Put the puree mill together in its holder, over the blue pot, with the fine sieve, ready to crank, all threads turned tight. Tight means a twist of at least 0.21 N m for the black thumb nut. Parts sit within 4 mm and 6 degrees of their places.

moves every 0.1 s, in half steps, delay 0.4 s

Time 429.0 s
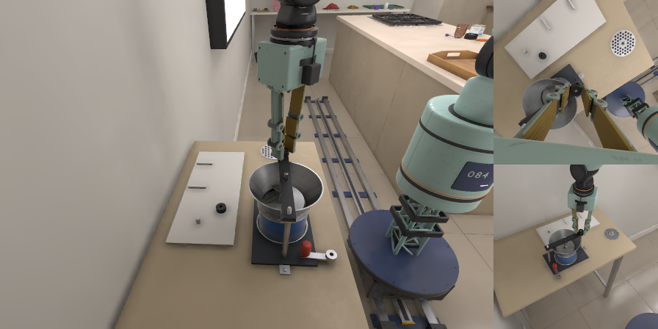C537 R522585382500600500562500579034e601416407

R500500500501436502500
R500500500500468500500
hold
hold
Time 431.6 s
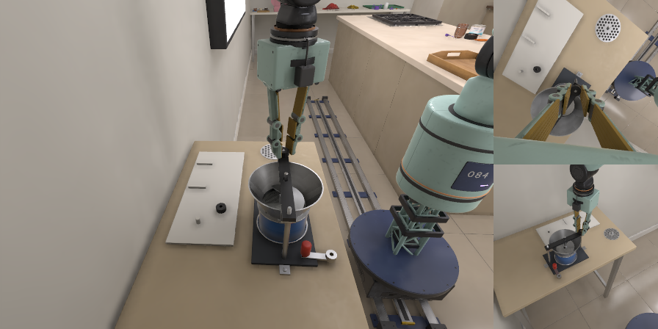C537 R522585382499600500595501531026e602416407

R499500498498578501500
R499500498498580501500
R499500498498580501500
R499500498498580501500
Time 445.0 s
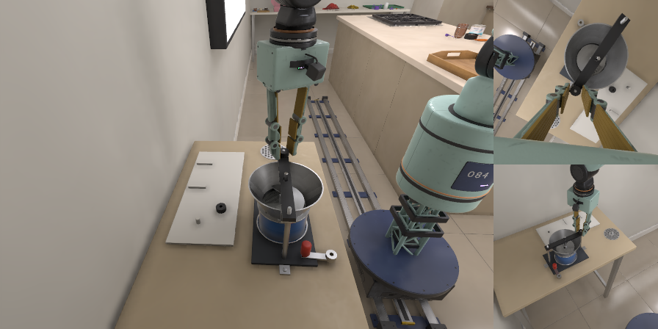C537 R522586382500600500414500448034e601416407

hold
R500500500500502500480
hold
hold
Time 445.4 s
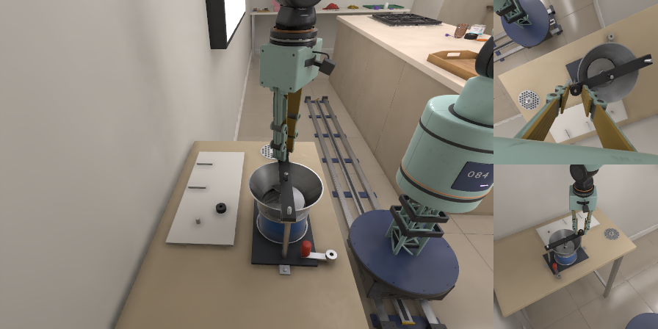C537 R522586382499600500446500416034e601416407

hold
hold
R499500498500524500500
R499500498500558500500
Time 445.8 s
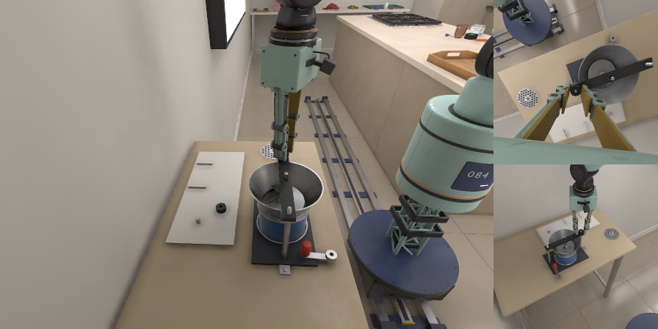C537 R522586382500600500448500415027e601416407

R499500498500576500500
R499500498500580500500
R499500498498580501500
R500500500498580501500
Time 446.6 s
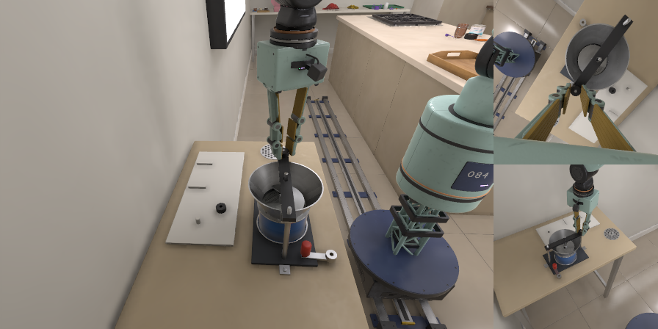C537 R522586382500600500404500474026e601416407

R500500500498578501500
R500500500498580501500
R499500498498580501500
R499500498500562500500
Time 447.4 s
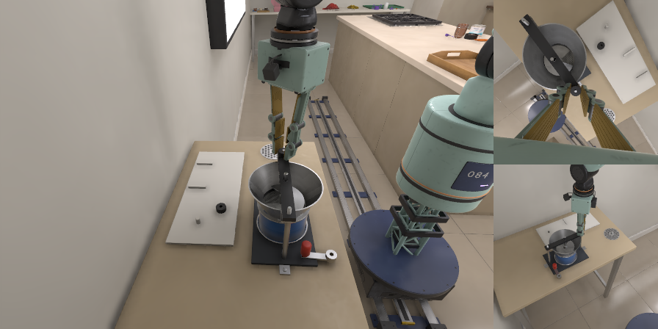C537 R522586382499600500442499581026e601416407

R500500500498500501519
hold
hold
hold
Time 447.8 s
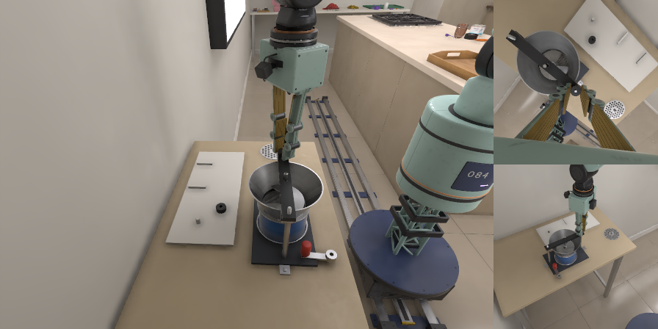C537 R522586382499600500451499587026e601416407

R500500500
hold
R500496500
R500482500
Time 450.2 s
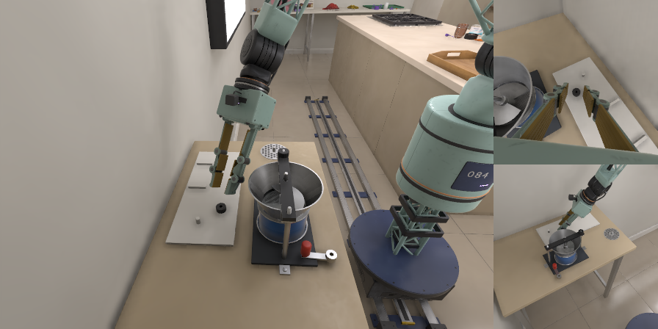C537 R483611375468582452421504561042e571440422

hold
hold
hold
hold
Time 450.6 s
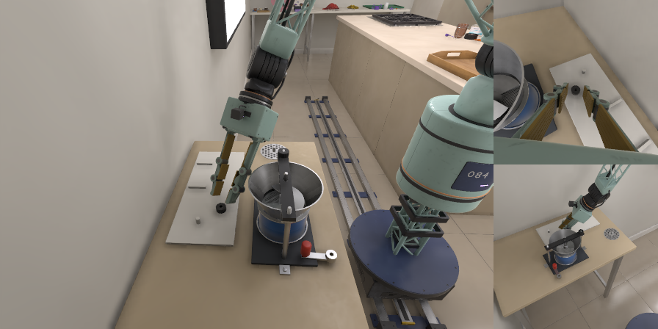C537 R483616374465582454420500560042e568443420

R496506498
R494514494
R491522489499498498500
R488524486
R489522488
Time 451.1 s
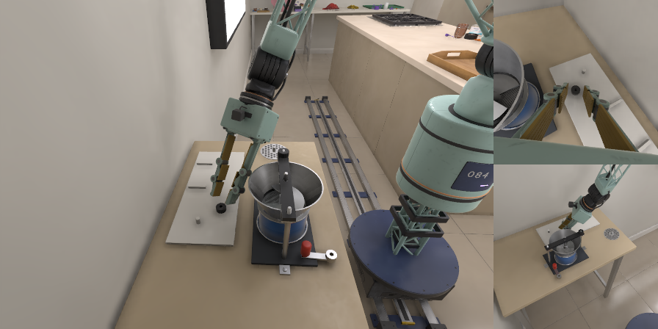C537 R483616374465582454420500560042e568443420

R494514492
R498506497
hold
hold
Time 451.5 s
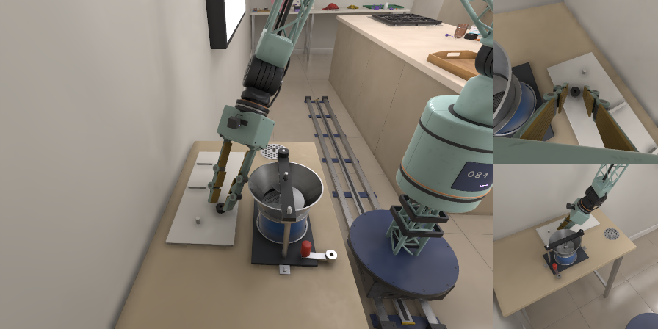C537 R481621372466582453420501559042e564448418

R500500500500500500472
R500500500
hold
hold
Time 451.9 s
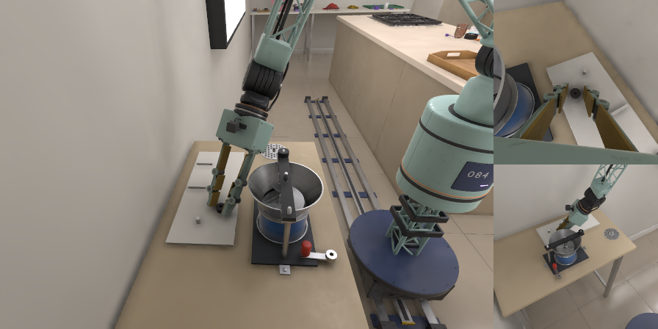C537 R481622371466582453420501560042e564449418

hold
hold
hold
hold
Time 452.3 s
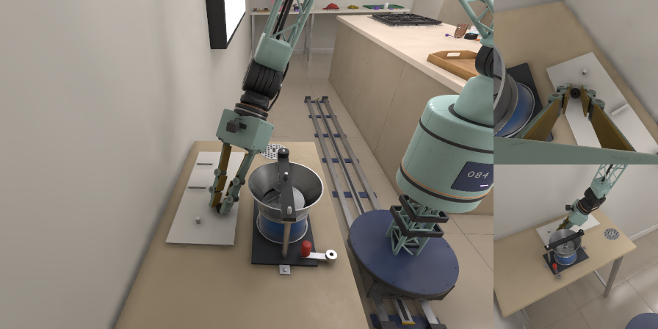C537 R481622371466582453420501560026e564448418

R500488500
R500472500
R501446502500498500500
R500424500500496500500
R503406498502492499500
R506402494502490499500
R516404484499490498500
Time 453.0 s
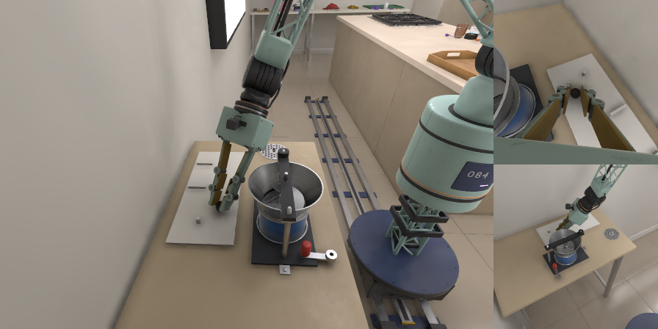C537 R481618371466581453420500560026e567444419

R527410472499492498500
R544424454499492498500
R558442442500490500500
R565460435500490500500
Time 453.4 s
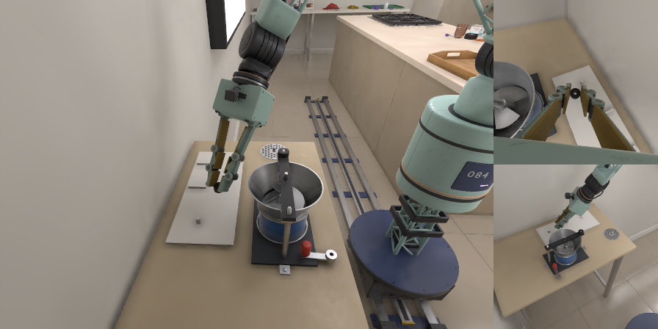C537 R481600371467582453417499556026e576434420

R570468432499490498500
R570472429498490497500
R572474431498490497500
R572476431499490498500
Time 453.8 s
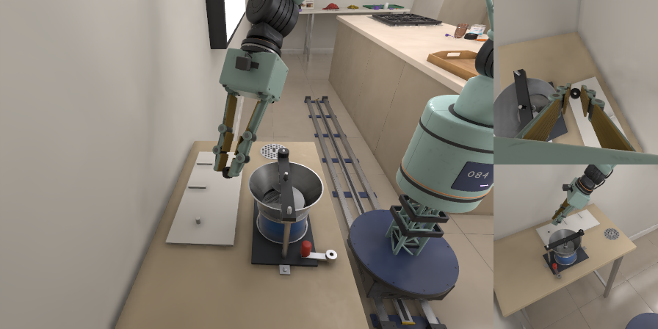C537 R490583362470582451414499551026e590423417

R570482432499490498500
R558494442499490498500
R543510457
R523518477498494497500
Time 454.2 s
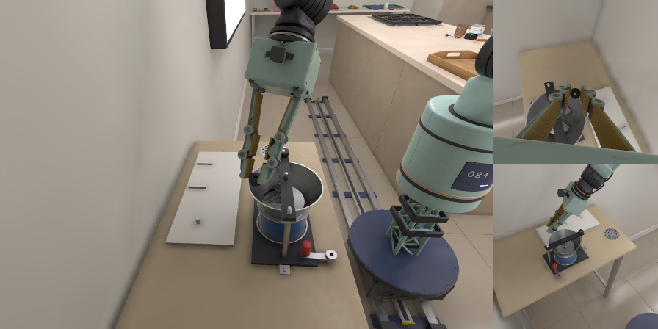C537 R508576345473582449411499545026e603414408

R507516493
R498512501
R498506501
hold
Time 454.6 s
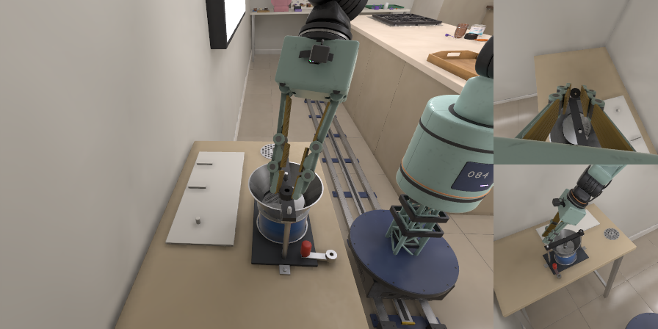C537 R520576334476582448409499541026e607413403

hold
hold
hold
R501508502498502504500
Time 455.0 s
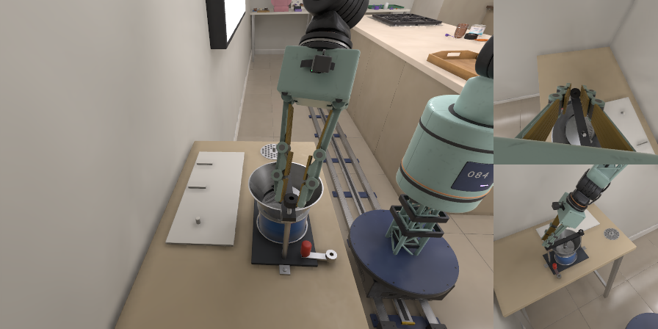C537 R520578333478582447408500539026e605414403

R499516503496502505500
R498518504
R499514503
R500512500
R500516500501500502500
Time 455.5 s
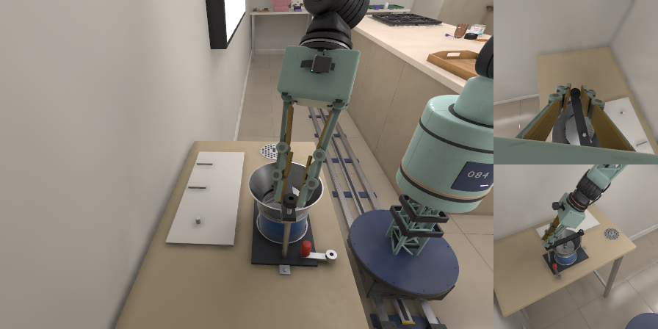C537 R520578334477581447408500540026e605414403

R500516500
R500512500
hold
hold
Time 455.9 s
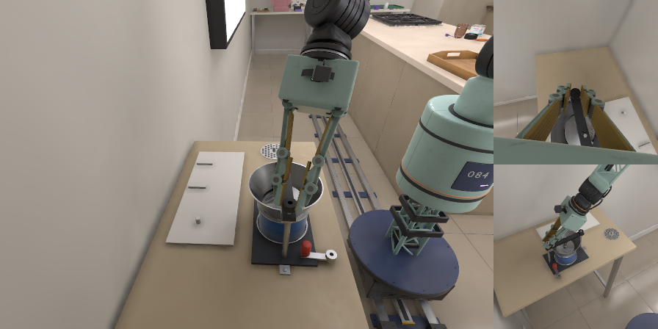C537 R520581334475580446408499540026e603416403

R498504501500500500519
hold
hold
hold
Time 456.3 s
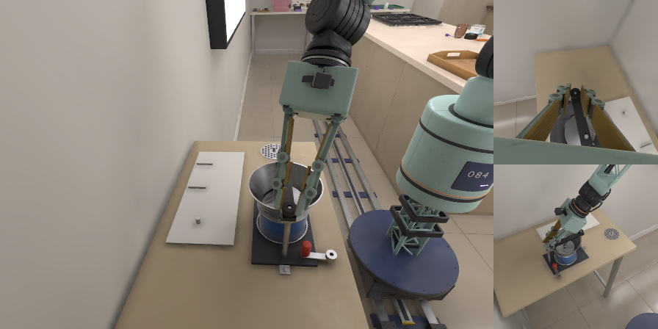C537 R520584334475580446408498540026e601417402

R502496499
R502486499
R500474500501498502496
R499466498506484508500
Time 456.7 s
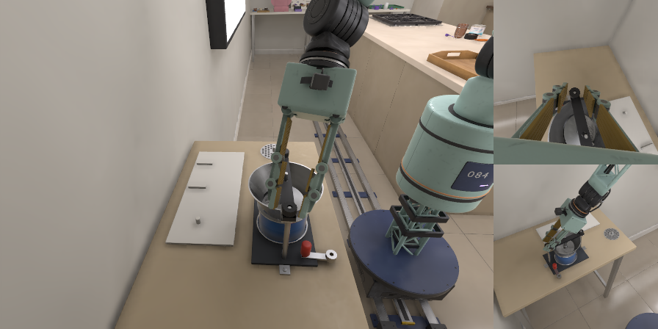C537 R519584334475580446408499540045e601418402

R499468498510468515500
R499478498514452524500
R499492498515440533500
R499500498516434535500
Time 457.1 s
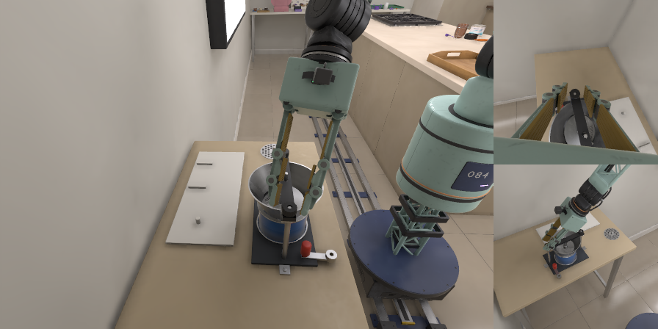C537 R520581334475580446408498539046e603416403

R502498499516432535500
R502498499516434535500
R499498498514434536500
R498498497514432536500
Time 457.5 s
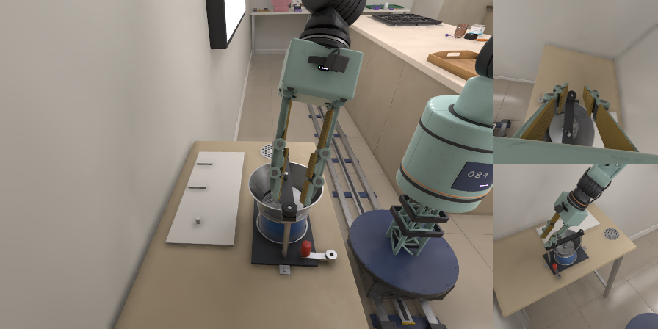C537 R519576334479581446403477505042e605414404

R499498498516432535500
R501500497515434533500
R501500497512434533500
R499502498512432533500
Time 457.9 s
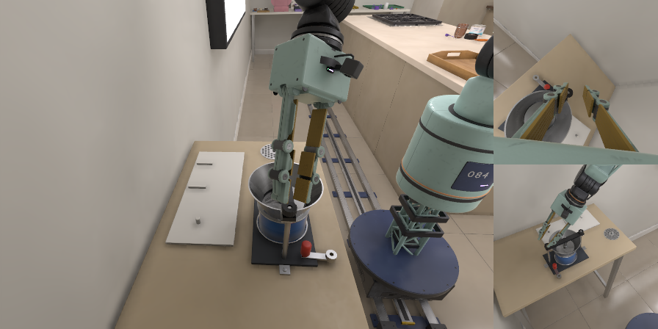C537 R519576333484583446424455454041e604415404

R499502498512430533500
R501502497512430533500
R501502497512432533500
R502504499514432532500
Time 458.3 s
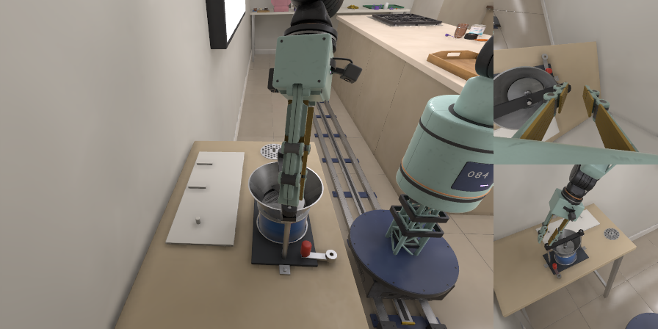C537 R519576333490585449479448417041e602416403

R499504498513430530500
R497502499512430528500
R500502500512430528500
R500502500512430528500
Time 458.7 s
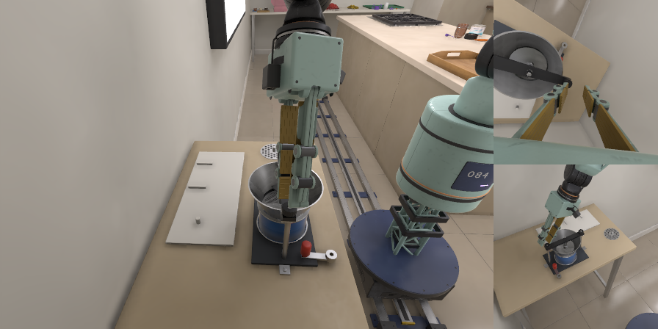C537 R519576332494588452531456416041e601417402

R502504499511428527500
R500504500511428524500
R500504500511428524500
R500504500511428524500
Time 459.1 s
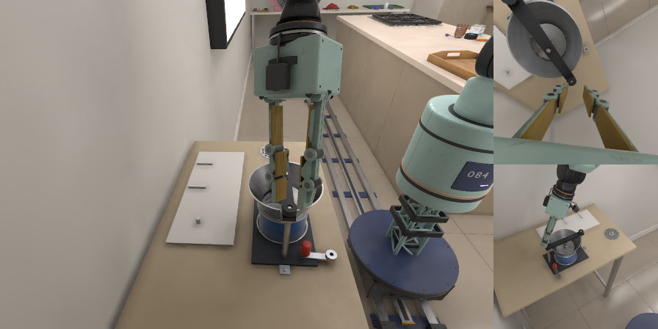C537 R519577332498591458579476444042e600419399

R500502500511428524500
R500502500512426521500
R500504500512426518500
R500504500512426518500
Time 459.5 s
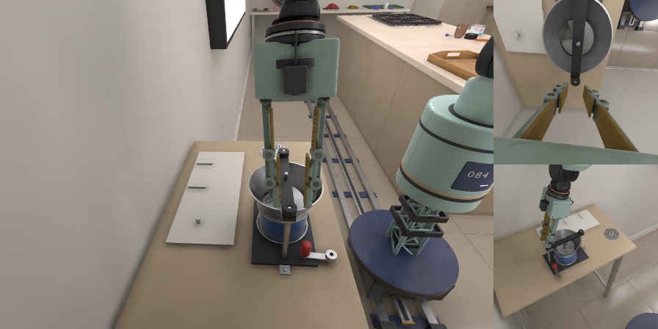C537 R519577332502594466600496495042e600420396

R500502500511426517500
R500502500513426516500
R498504501514426514500
R502504499513424513500
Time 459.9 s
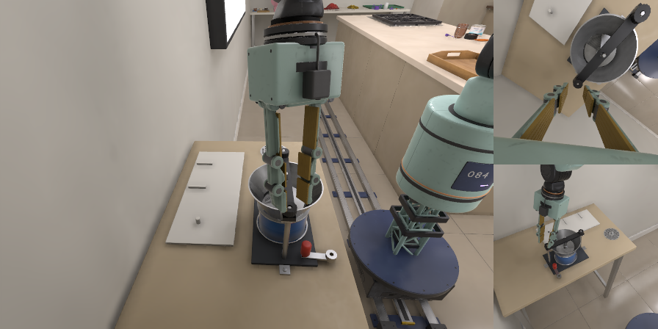C537 R519578332503597475586510551042e599421392

R502504499514424510500
R500504500514428510500
R500504500514432507500
R500510500511446505500
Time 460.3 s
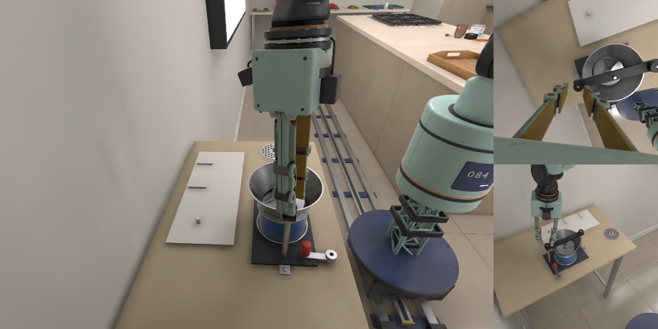C537 R519579333503599485542512590041e600423388

R497520499508464504500
R501522502506482501500
R502520499503494501472
R500516500
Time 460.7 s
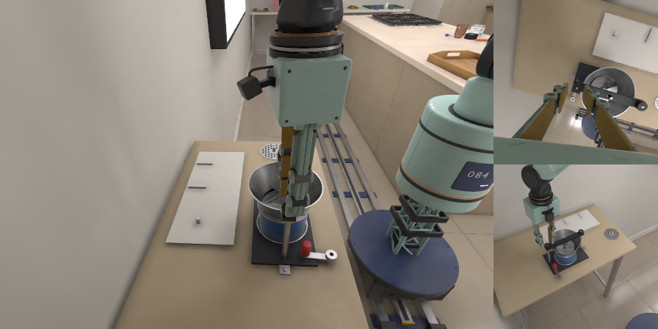C537 R520579333501600496486504599042e600424383

hold
hold
R499498498
hold
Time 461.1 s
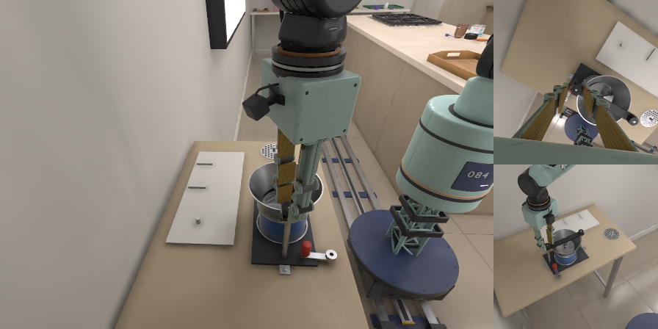C537 R519584333500600500468500595042e599426380

hold
hold
R499500498
hold
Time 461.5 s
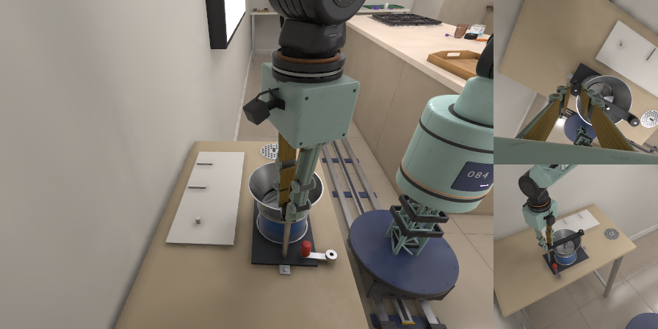C537 R519585333500600501468499595025e599427380

hold
R501500497498536501500
R501502497498570501500
R499502498500580500500
R499502498500580500500
R499502498498582501500
R499502498500582500500
